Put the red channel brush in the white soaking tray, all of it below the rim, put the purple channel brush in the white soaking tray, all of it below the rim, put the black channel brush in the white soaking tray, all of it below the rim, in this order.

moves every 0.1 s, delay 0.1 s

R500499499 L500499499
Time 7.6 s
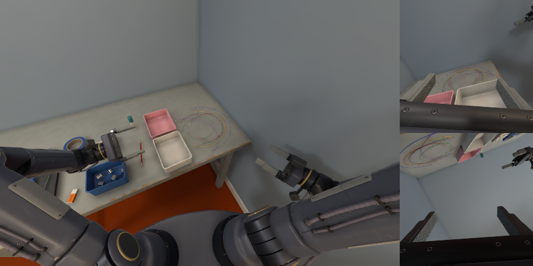C550 R560615325428507569433469432110e583537268 L436625348586507550544538419110e397555278

R500497499 L500496499
R500490499e500491500 L500490499e500491500
R500482499e501482500 L500482498e500482500
R501477499e499478500 L500476498e500478499
R501476498e496478499 L501475499e501477498
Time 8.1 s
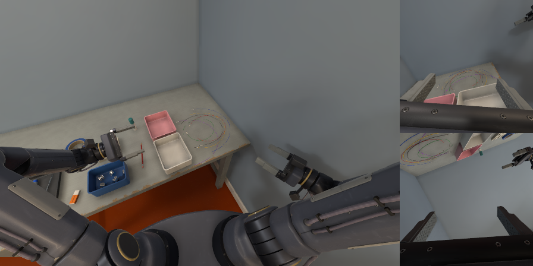C550 R560615325428507569433469433110e582538268 L436625348586507550544538419110e398556278

R500476498e497478499 L501477499e501478499
R500483499e505482502 L500483499e499482503
R500492499e508490503 L500492499e498490504
hold
hold
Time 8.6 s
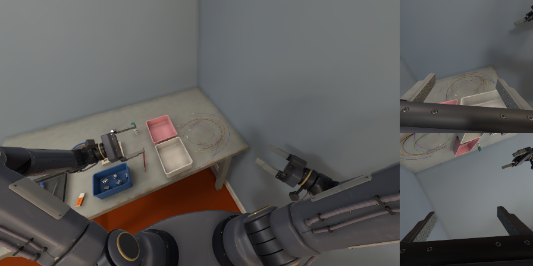C550 R560615325428507569433469433110e583537268 L436626348586507550544538419110e397555278

hold
hold
hold
B500503507
B499511522
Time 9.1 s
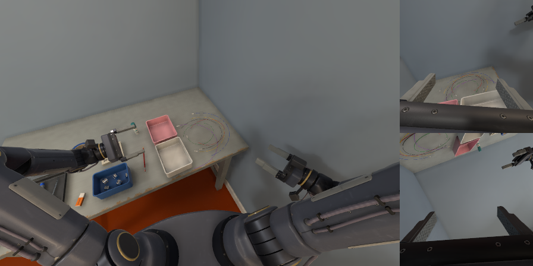C550 R560615325428507569433469433110e583537268 L436625348586507550544538419110e397555279

B498519538
B496526552
L497499498 B495530561
B495532565
B496531563
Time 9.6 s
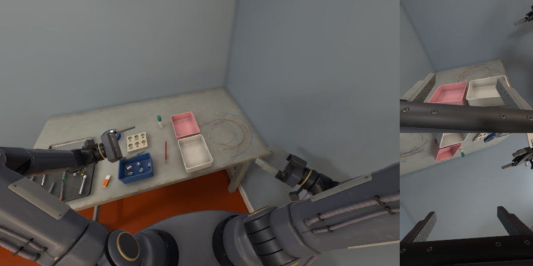C550 R560615324427507568433469432110e585537266 L436625348586507550544538419110e400555281

B497527555
B497521543
B498513527
hold
hold
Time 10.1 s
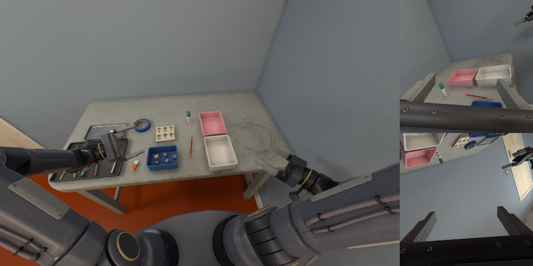C550 R560615325428507569433469433110e584537268 L436625348586507550544538419110e399555279

hold
R500499499
hold
hold
hold
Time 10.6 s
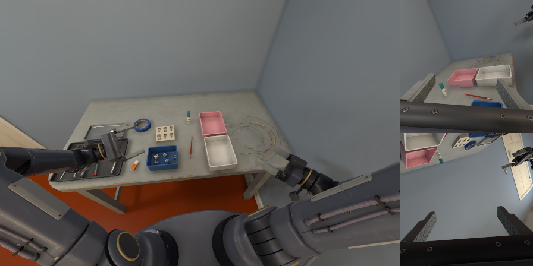C550 R560615325428507569433469433110e583537268 L436625348586507550544538419110e398555278

R502503502499500498497
R503507505499500494500
R505512510498499490490
R507518515496499486478
R510524520494498481500
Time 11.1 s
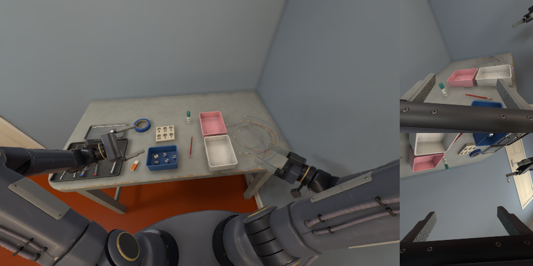C550 R562619328428517568431475433103e583537268 L436625348586507550544538419110e397555278

R512529524493497477480
R514530526493496475500
R515532527492494475488
R515532526491493475500
R515532527491493475488
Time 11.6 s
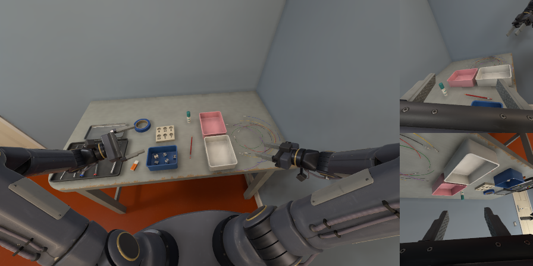C550 R568636343438555556431496428063e584538271 L436625348586507550544538419110e397555278

R516530526491492476500
R517531526490491476488
R517531526489490476500
R516529526489490477488
R516529526488489478500
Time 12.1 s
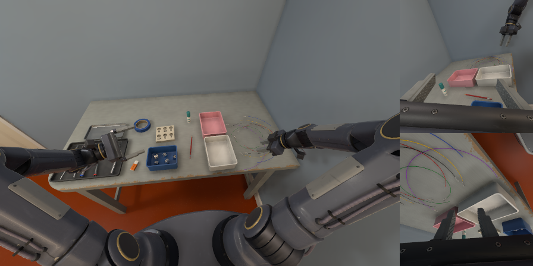C550 R577654358463586534446510416032e589544284 L436625348586507550544538419110e397555278

R517529525487488479489
R517530523487488480500
R515528520488489483494
R512528516489491486500
R509528511491494489500
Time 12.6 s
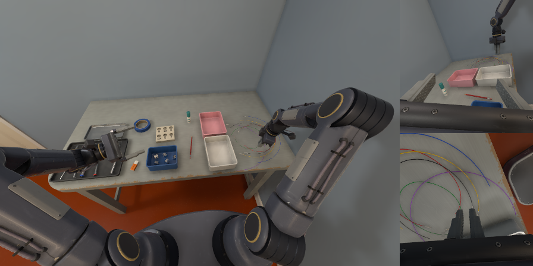C550 R585669371491599508469505405010e583554309 L436625348586507550544538419110e398555278

R506527506494496493500
R504524503497498497500
R502521500499499499500
R501516499500500499503
R500511499
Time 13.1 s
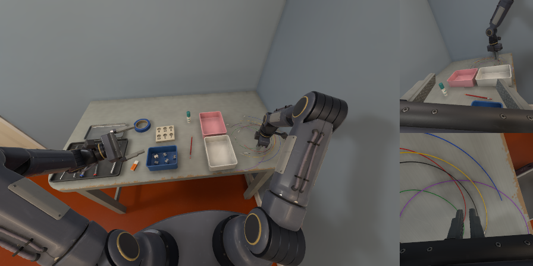C550 R587683374500600500474500403010e579565323 L436625348586507550544538419110e398555278

R500507499
hold
R500500499500500500503
R500500499500500500496
hold
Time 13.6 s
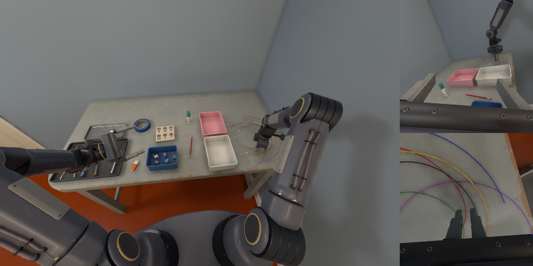C550 R588686374500600500474500403013e578567324 L436625348586507550544538419110e398555278

R500499499
hold
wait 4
R500499498
hold
hold
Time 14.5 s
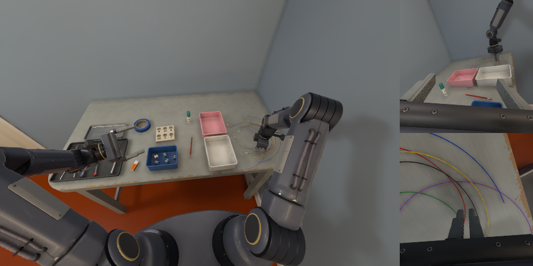C550 R587686374500600500474500403009e578567324 L436625348586507550544538419110e398555278

hold
R500500499500499500500
R500502500
R500505500501498500500
R500506500
R500505500500498500500
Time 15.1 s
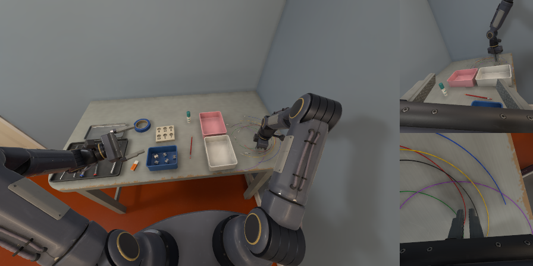C550 R588687374500600500476500403009e579567325 L436625348586507550544538419110e398555278

R499505500
R500504500
R500502499
R500502499
R500502499
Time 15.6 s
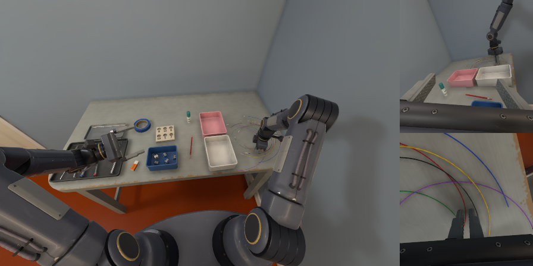C550 R587690374500600500477500403009e579569326 L436625348586507550544538419110e398555278

R500502500
R500502499
R500502499
hold
R500501499
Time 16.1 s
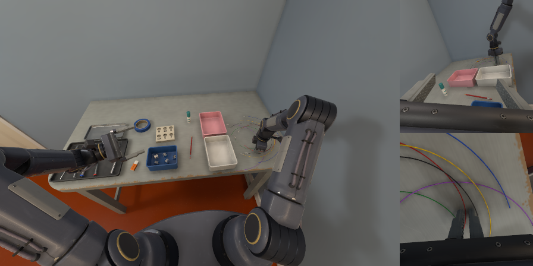C550 R587691375500600500477500403009e579570327 L436625348586507550544538419110e398555278

R500502499
R501502499
R501502499
R500502499
R500502499
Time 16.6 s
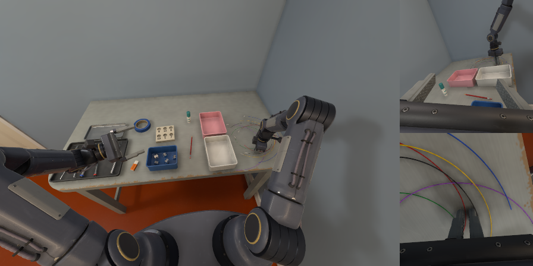C550 R587692375500600500477500403009e579571327 L436625348586507550544538419110e398555278

R500499499
hold
hold
hold
hold
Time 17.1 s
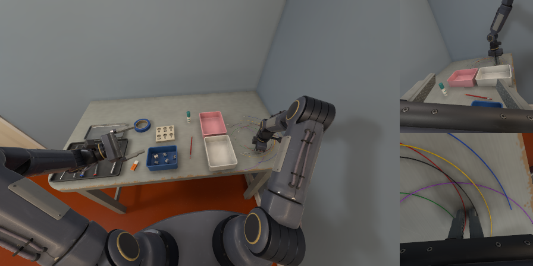C550 R587692375500600500477500403009e579571327 L436625348586507550544538419110e398555278

hold
R500499500500500500491
hold
hold
hold
hold
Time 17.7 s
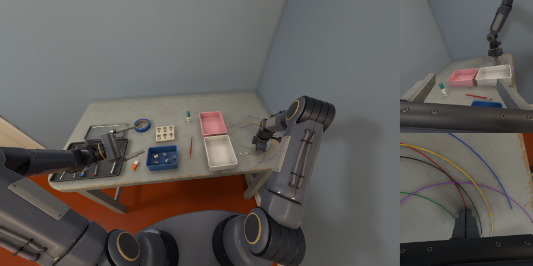C550 R587692375500600500477500403000e579571327 L436625348586507550544538419110e398555278

hold
R500498499
R500495499
R500492499
R500489499
R500486499
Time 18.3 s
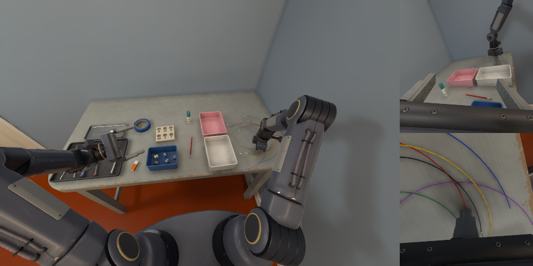C550 R587691375500600500477500403000e579570327 L436625348586507550544538419110e398555278

R500484499
R500480499
R500477499
R500473499
R500472499
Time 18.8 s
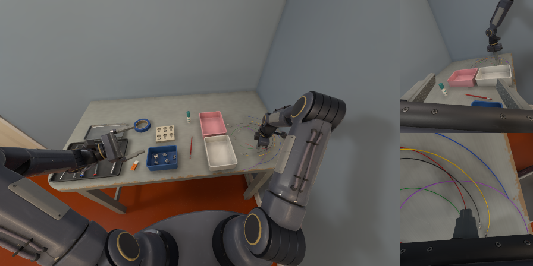C550 R587681375501600500477500403000e578564323 L436625348586507550544538419110e398555278

R500470499
R500467499499500499500
R500466499499500498500
R500465498500500498500
R501462498499500497500
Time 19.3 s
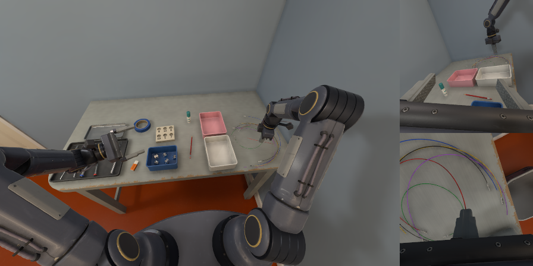C550 R587664375502600499477500403000e576555315 L436625348586507550544538419110e398555278

R501461497499500496500
R501459498499500495500
R501458498498500495500
R501456498498500494500
R501455497498500494500e496490486
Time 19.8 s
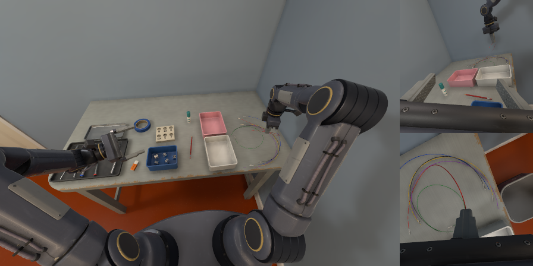C550 R588643374509600498477500403000e572547307 L436625348586507550544538419110e398555278

R501455497499500494500
R502455497499500494500
R501455498498500494500
R501456497498500494500
R500458497498498494500
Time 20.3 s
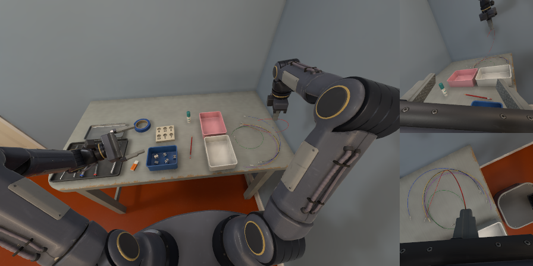C550 R588618373521598495478500403000e569542300 L436625348586507550544538419110e398555278

R499461496498496495500
R497464496498494497500
R496469496498493499500
R498483497498495499500
hold
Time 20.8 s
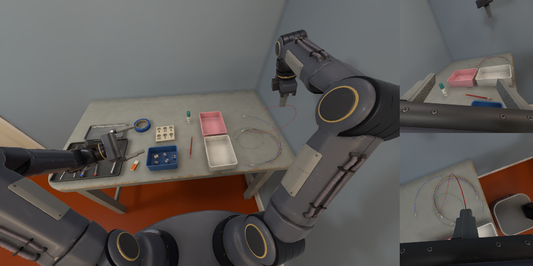C550 R587598372528596494486498401000e567539296 L436625348586507550544538419110e398555278

R500500499500500500500
hold
hold
hold
hold
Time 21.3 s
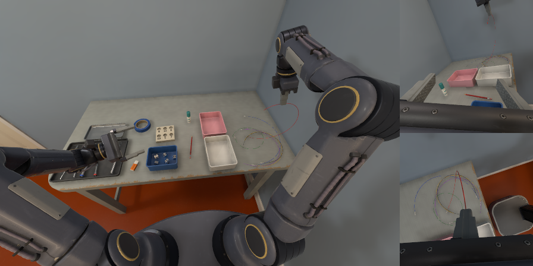C550 R587596371529596494487498401000e567539296 L436625348586507550544538419110e398555278

hold
R496491497499494501500
R492482495498487502500
R489481494497483503500
R487485494497481503500
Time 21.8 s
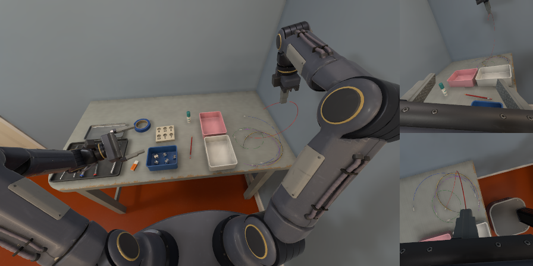C550 R585593371528596495497496400000e567539295 L436625348586507550544538419110e398555278

R485490493497478505500
R483493492497476506500
R483495492498475506500
R482496493499474506500
R483495493499475506500
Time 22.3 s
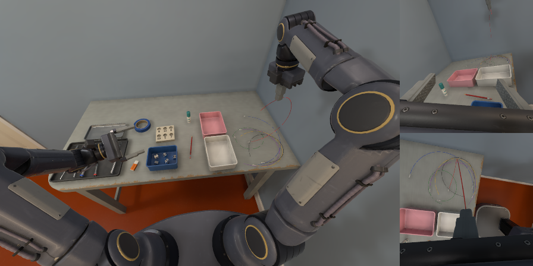C550 R576587367520598500539492408000e569537289 L436625348586507550544538419110e398555278

R483495492499474505500
R483495492500474505500
R482495492501474505500
R483495492501474504500
R483495492502473504500
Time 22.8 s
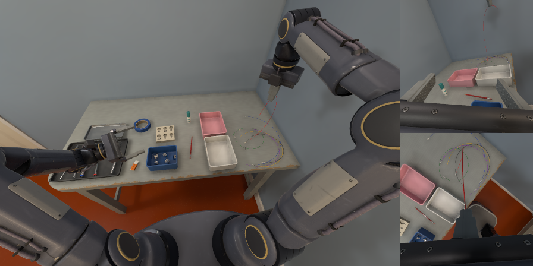C550 R567585364508599507578498438000e572535282 L436625348586507550544538419110e398555278

R482495493503473504500
R483495493503474503500
R483495492504475503500
R482494492505474503500
R482495492505474502500
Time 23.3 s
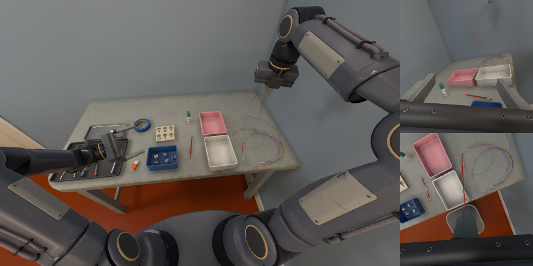C550 R557583360497599514598505483000e574535276 L436625348586507550544538419110e398555278

R483495493505475501500
R483495493506474501500
R483495493507475501500
R485495493507477501500
R486495493506479501500
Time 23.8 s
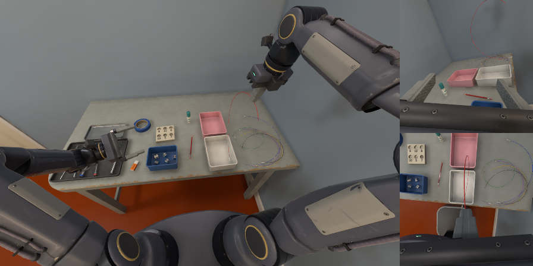C550 R547580357486597520594507532000e576534270 L436625348586507550544538419110e398555278

R488496494506482500500
R490496495505485500500
R492497495504488500500
R493497497504490500500
R496498497503493500500
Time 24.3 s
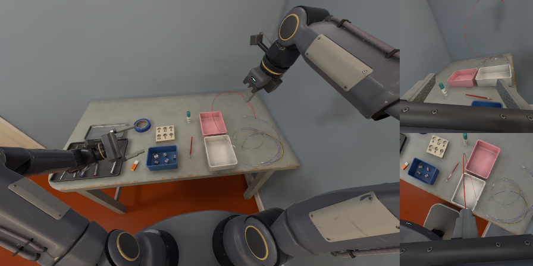C550 R541578354479595524579502561000e577534266 L436625348586507550544538419110e398555278

R498499497502496500500
R499499498501498500500
hold
hold
hold
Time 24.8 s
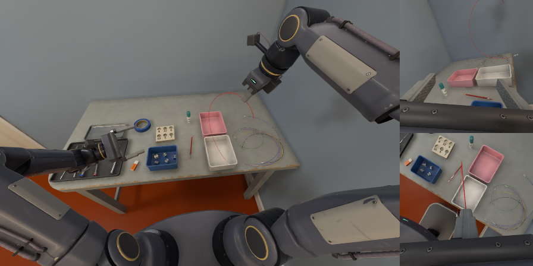C550 R539578354477594526574500567000e577534265 L436625348586507550544538419110e398555278

hold
hold
hold
R502500499
hold
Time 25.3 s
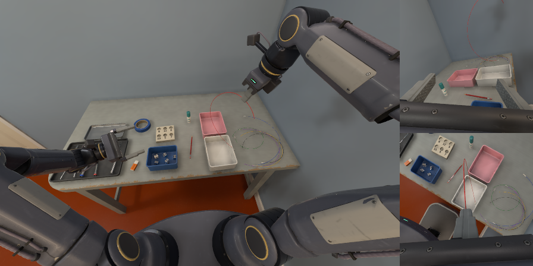C550 R539578354477594526574500567000e577534265 L436625348586507550544538419110e398555278

hold
R500499498
hold
hold
hold
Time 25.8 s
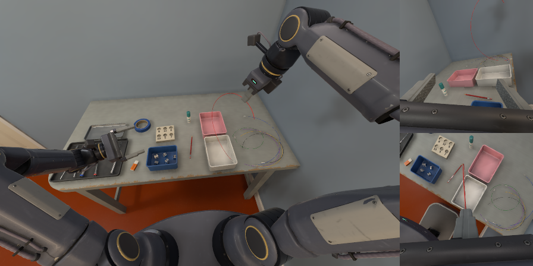C550 R540578354477594526574500567000e577534265 L436625348586507550544538419110e398555278

hold
hold
hold
hold
hold
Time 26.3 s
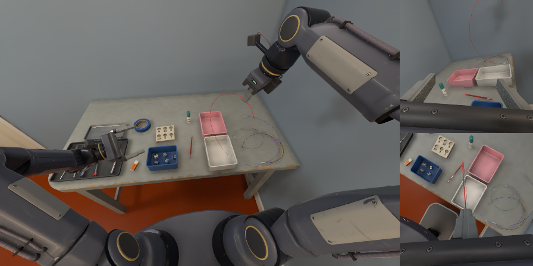C550 R540578354477594526574500567000e577534265 L436625348586507550544538419110e398555278

hold
hold
hold
hold
hold
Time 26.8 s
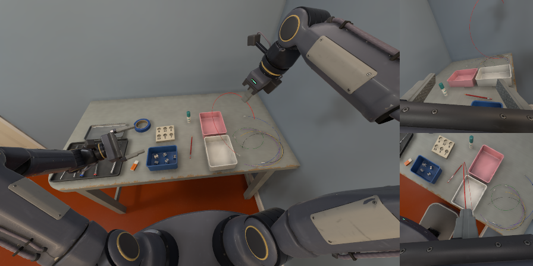C550 R540578354477594526574500567000e577534265 L436625348586507550544538419110e398555278

hold
hold
hold
hold
hold
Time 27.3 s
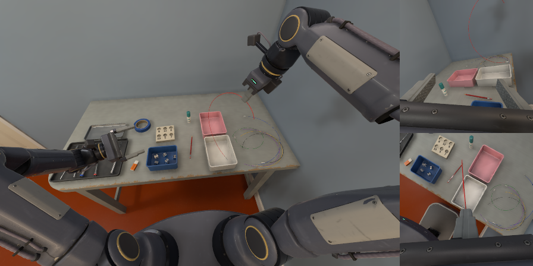C550 R540578354477594526574500567000e577534265 L436625348586507550544538419110e398555278

hold
hold
hold
hold
hold
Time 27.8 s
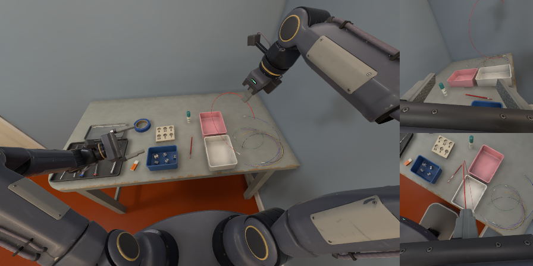C550 R540578354477594526574500567000e577534265 L436625348586507550544538419110e398555278

hold
hold
hold
hold
hold
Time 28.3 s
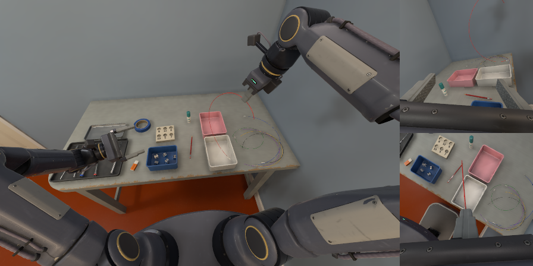C550 R540578354477594526574500567000e577534265 L436625348586507550544538419110e398555278

hold
hold
hold
hold
hold
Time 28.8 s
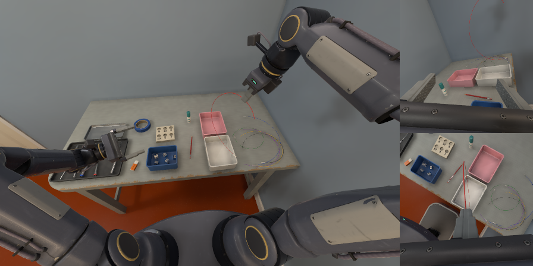C550 R540578354477594526574500567000e577534265 L436625348586507550544538419110e398555278

hold
hold
hold
hold
hold
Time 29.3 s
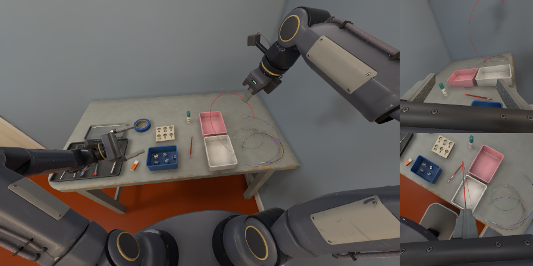C550 R540578354477594526574500567000e577534265 L436625348586507550544538419110e398555278

hold
hold
hold
hold
hold
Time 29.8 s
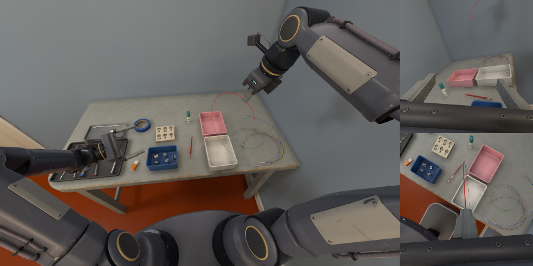C550 R540578354477594526574500567000e577534265 L436625348586507550544538419110e398555278

hold
hold
hold
hold
hold
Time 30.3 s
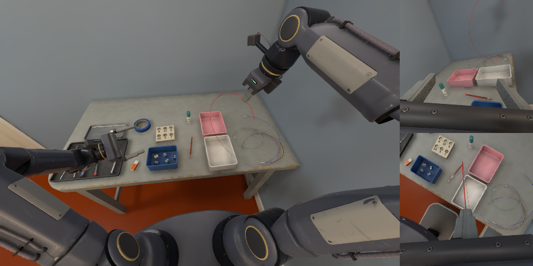C550 R540578354477594526574500567000e577534265 L436625348586507550544538419110e398555278

hold
hold
hold
R501505500
R500512502
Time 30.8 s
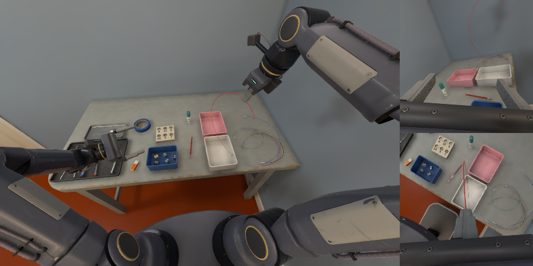C550 R540578354477594526574500567000e577534265 L436625348586507550544538419110e398555278

R500521504
R500528505499499499500
R500532505
R499535506
R499536506500500500500
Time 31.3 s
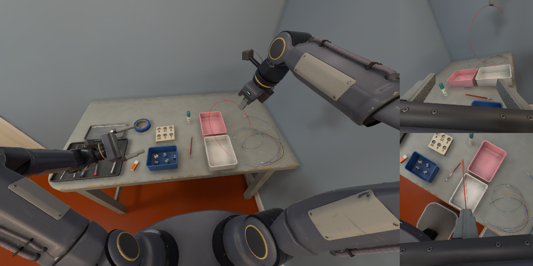C550 R539590356477594525574500568000e577534267 L436625348586507550544538419110e398555278

R500536506499500499500
R502539506498503498500
R503540506497505498500
R503542505495508497500
R504543504494510496500
